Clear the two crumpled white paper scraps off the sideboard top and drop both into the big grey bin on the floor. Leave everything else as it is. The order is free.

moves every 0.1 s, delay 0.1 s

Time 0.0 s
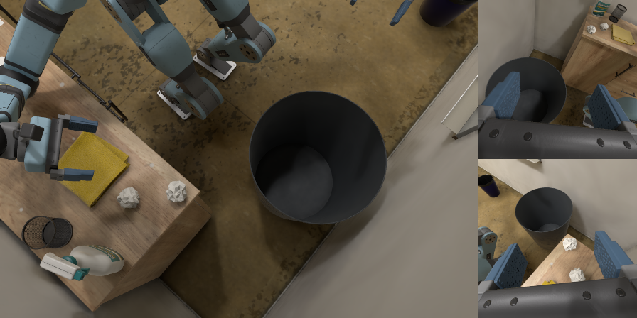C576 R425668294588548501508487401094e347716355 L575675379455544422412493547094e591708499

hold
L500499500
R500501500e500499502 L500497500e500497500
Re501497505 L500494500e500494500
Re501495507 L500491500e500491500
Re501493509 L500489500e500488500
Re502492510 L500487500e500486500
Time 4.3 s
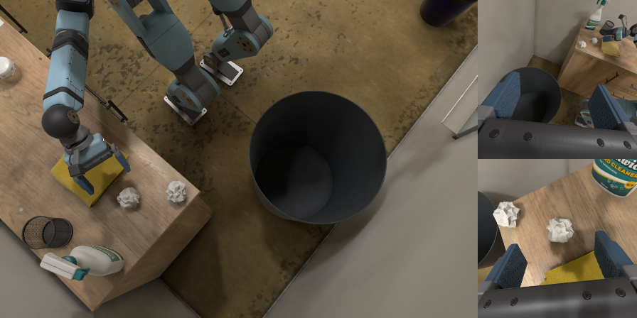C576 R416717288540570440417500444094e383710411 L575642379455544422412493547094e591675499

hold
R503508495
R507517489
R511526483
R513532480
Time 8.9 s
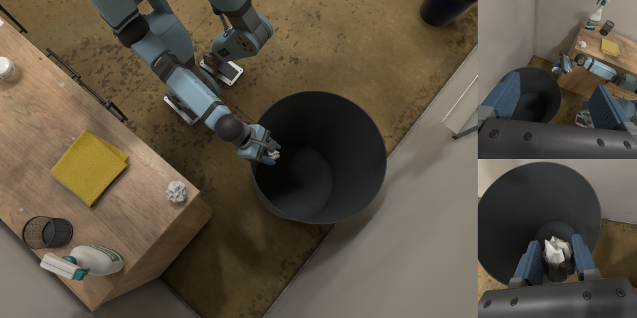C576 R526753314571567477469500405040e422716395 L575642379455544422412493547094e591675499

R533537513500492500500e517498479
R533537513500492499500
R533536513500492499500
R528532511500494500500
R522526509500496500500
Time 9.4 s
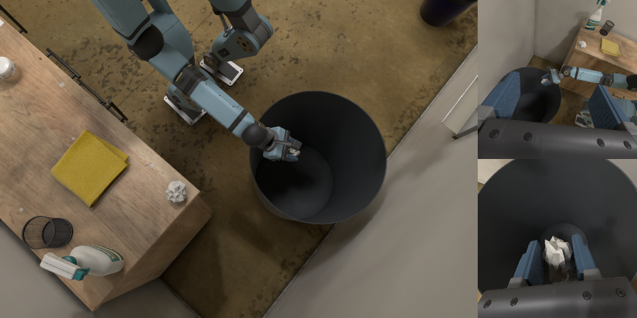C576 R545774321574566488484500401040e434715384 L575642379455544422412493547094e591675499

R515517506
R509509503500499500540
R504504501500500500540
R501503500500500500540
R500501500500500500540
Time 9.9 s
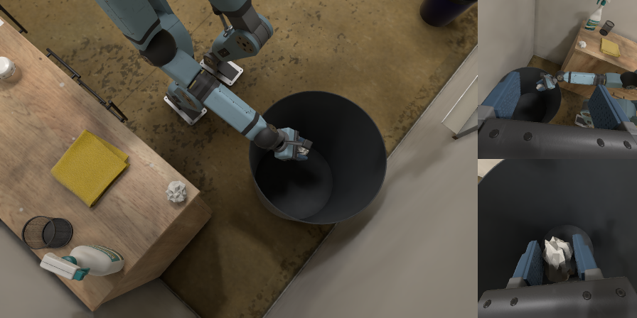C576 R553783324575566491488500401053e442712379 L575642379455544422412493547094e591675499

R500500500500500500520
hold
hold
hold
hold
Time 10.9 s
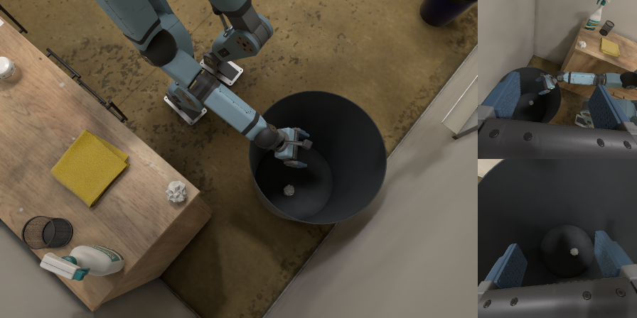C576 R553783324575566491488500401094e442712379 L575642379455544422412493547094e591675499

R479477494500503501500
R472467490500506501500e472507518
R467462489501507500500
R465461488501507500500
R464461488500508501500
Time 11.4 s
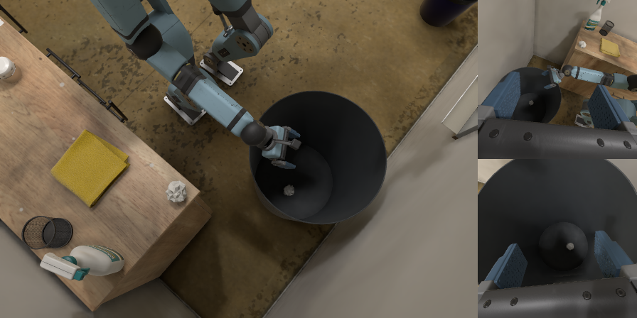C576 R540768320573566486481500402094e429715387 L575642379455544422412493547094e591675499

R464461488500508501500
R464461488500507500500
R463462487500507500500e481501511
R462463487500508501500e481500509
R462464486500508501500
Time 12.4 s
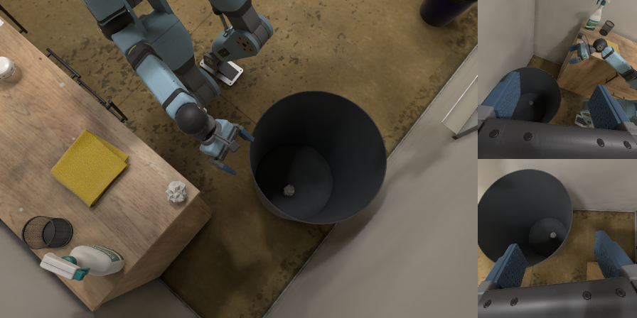C576 R497728306565568466454501411094e408716400 L575642379455544422412493547094e591675499

R453477485500508501500e495499507
R451481484500507501500e485499500
R450485483501507501500e480498497
R449490483501508501500e478497498
R450495484500507501500e478497500
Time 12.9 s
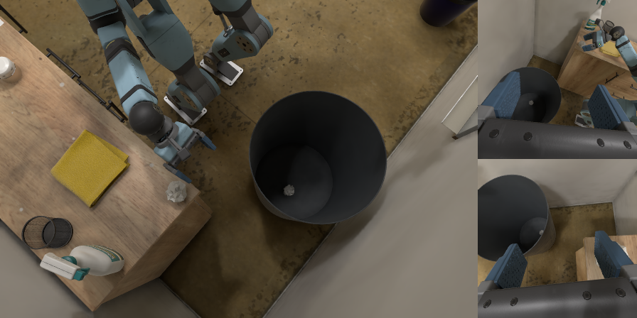C576 R470715297558570458441500419094e402715403 L575642379455544422412493547094e591675499

R455498487500504500500e477497499
R464501489e478497498
R475502492e484497498 L500500500
R486501495e491498499
R494501498
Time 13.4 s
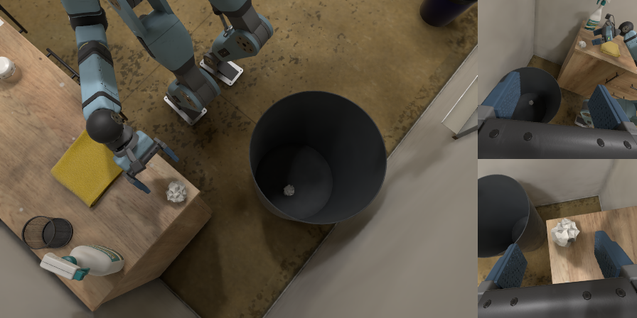C576 R448714291556570455436501423094e391713401 L575642379455544422412493547094e591675499

hold
R500500500
hold
R501501499
R504509496
R509518492499501500500
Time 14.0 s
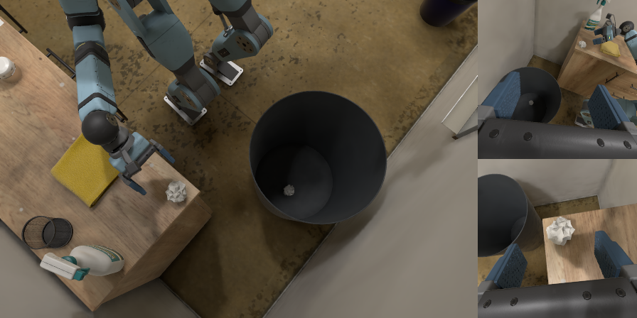C576 R447715290555570455436500423094e390713401 L575642379455544422412493547094e591675499

R515529488
R518535485
R517533485e512503490
R514527487e509502491
R509518492e507502494
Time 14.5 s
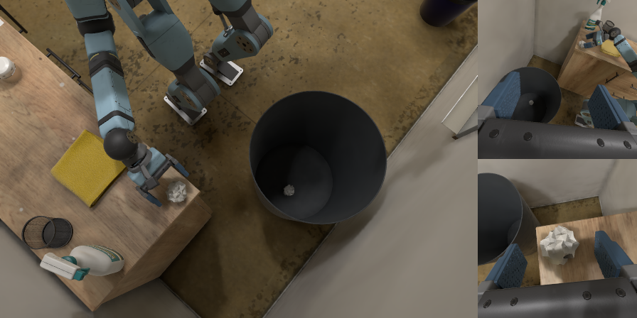C576 R454730283555569454436500423094e397715398 L575642379455544422412493547094e591675499

R506510496500500500460e504501497
R503505498500500500460
R501502499500500500460
R500501500
R500500500500500500463
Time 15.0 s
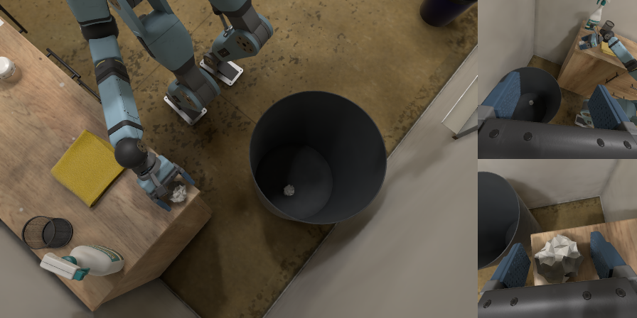C576 R457736280555569454436500423073e399715396 L575642379455544422412493547094e591675499

hold
hold
hold
hold
hold
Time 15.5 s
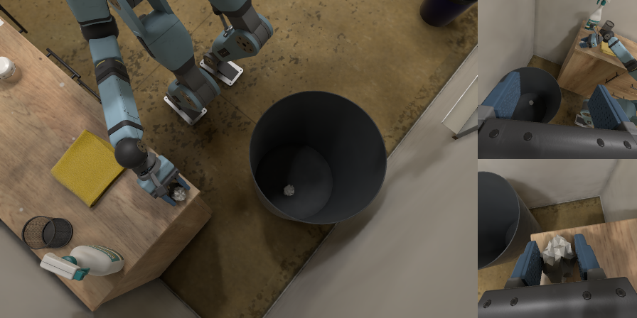C576 R457736280555569454436500423044e399715396 L575642379455544422412493547094e591675499

hold
hold
R500494500
R501486501
R503474502
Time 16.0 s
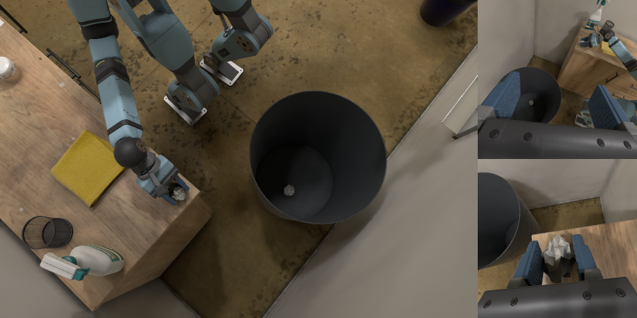C576 R457734281555569454436500423042e399715396 L575642379455544422412493547094e591675499

R507463503
R517460507500497500500e505501490
R528463512500494500500e507501489
R537474516500493500500e514502493
R544485518500494499500e519502498
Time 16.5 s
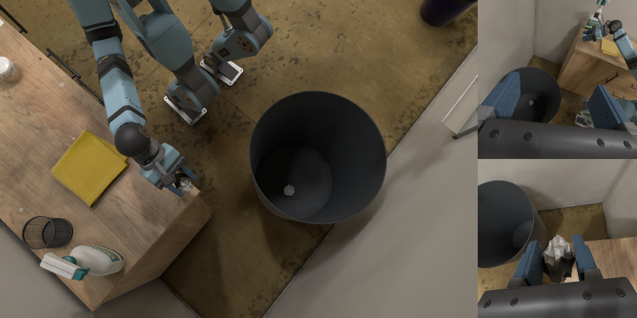C576 R467715285557569457440499420042e402716392 L575642379455544422412493547094e591675499

R546497520500494499500e520502502
R546506520500493499500e519501506
R544515519499493499500e517501507
R542521519500493499500e515500508
R540526518500494499500e514500507
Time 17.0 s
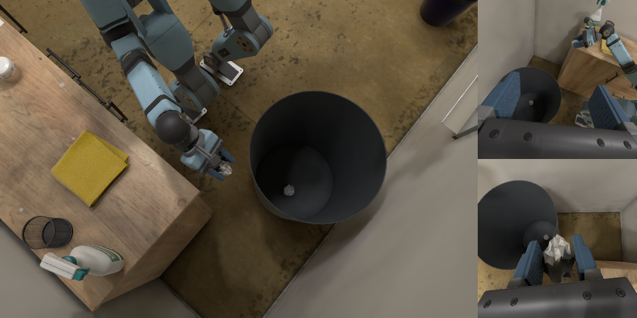C576 R492718296563568464450500413042e412717394 L575642379455544422412493547094e591675499

R538529517500494499500
R536532517500493500500
R535533516500493500500
R534535515500494499500e504500495
R533536515499494499500e501500491
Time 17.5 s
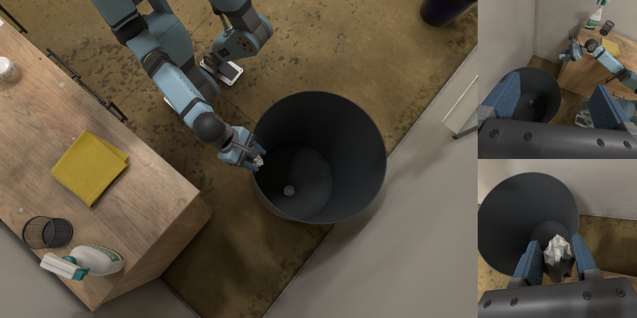C576 R513735305568568472462500408042e420716397 L575642379455544422412493547094e591675499

R531537514499493499500e506500492
R530537514500493499500e511499493
R530538515500494500500e513499491
R530538515500494500500
R530538514500494499500
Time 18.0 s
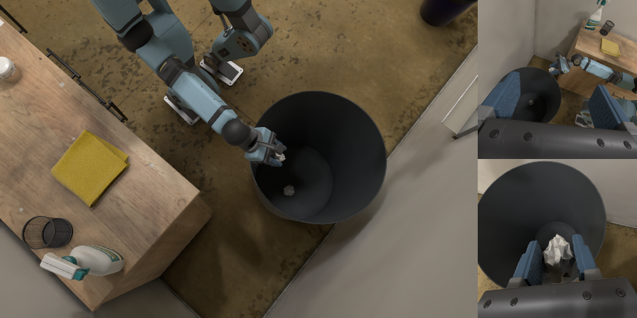C576 R530756313571567480473500404042e424716392 L575642379455544422412493547094e591675499

R530538514500493499500
R530538513500493500500
R529537513500494500500
R525532512500495500500
R520526509500497500500
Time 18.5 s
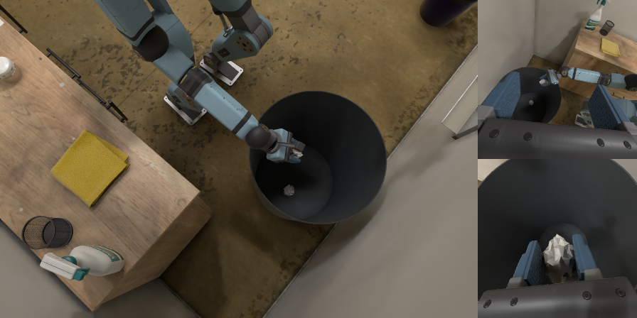C576 R547777321574566489485500401042e436714384 L575642379455544422412493547094e591675499

R513517505
R508510503500499500540
R504505502500500500540
R501502501500500500540
R500500500500500500540
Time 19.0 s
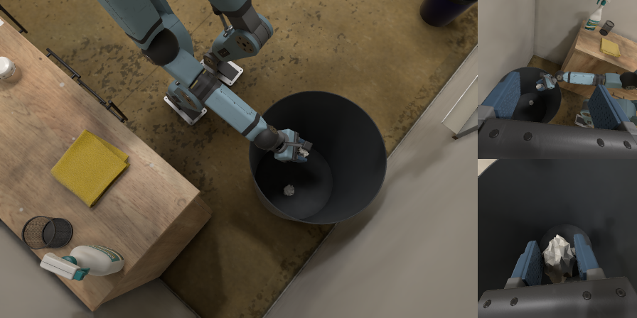C576 R553784323574566490487499401056e443712380 L575642379455544422412493547094e591675499

R500500499500500500527
hold
R500500500
hold
hold
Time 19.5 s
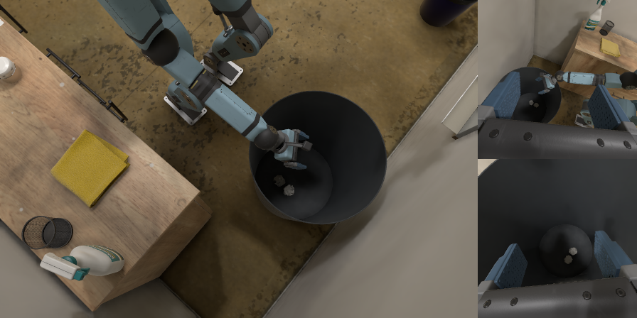C576 R553784323574566490488499401094e443712380 L575642379455544422412493547094e591675499

R495494501
R489486501e483505508
R480476503e473508514
R472466503e467508520
R467461504e465507522
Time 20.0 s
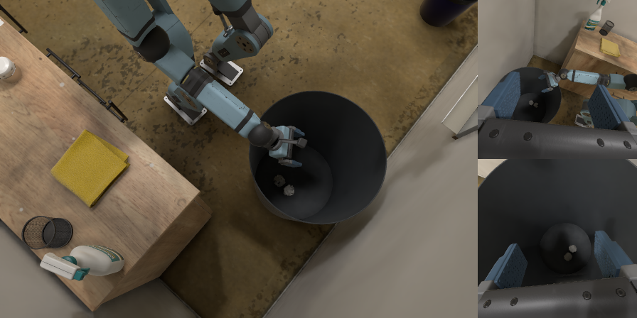C576 R546776324574566490487499401094e436714383 L575642379455544422412493547094e591676499

R467460504e466505520
R470464504e471503516
R475469503e476501512
R482478502
R489487501
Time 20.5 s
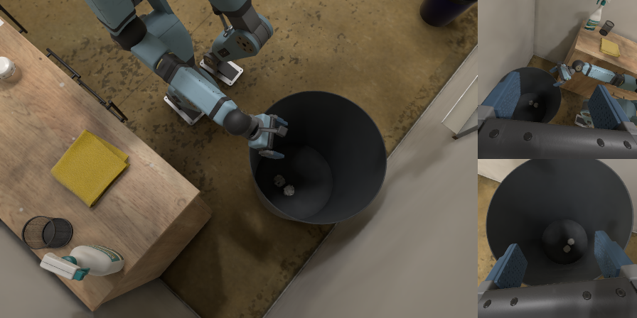C576 R530756326574566490487499401094e419716394 L575642379455544422412493547094e591675499

R495494501
hold
hold
hold
hold
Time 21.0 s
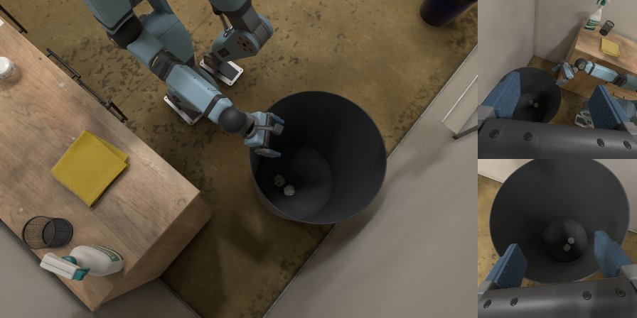C576 R528754326574566490487499401094e417716395 L575642379455544422412493547094e591675499

hold
hold
hold
hold
hold
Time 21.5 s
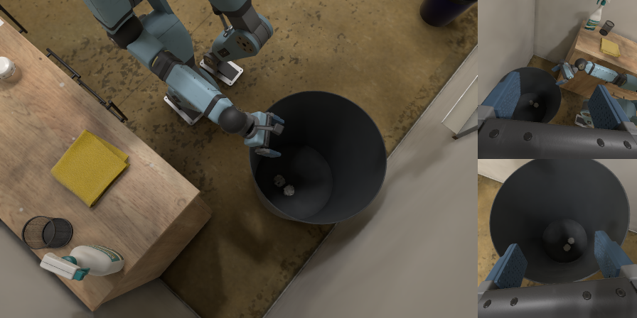C576 R528754326574566490488499401094e417716395 L575642379455544422412493547094e591675499

done
